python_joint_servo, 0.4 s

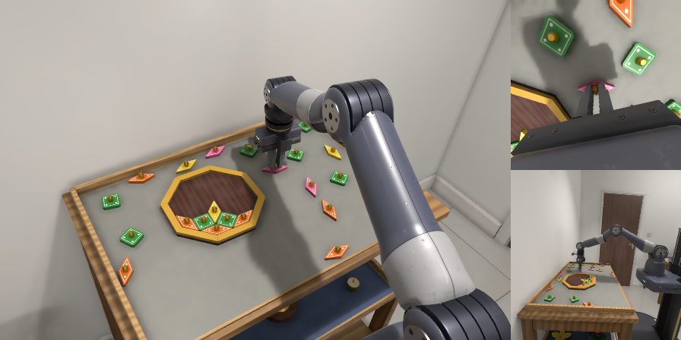R joints 13 71 40 0 69 -7, 683 -139 29, 0 0 -100, -10 -99 0, 13. Torso joints 502. Base. Camera -41 414 831, 61 -41 -67, -53 -85 4
arm.servo_j([0.220, 1.244, 0.699, -0.003, 1.200, -0.114])
arm.gripper.move(0.013)
torso.move(0.502)
base.move(0.000, 0.000, 0.000)

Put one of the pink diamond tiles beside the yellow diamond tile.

arm.servo_j([0.220, 1.219, 0.701, -0.003, 1.223, -0.114])
arm.gripper.move(0.008)
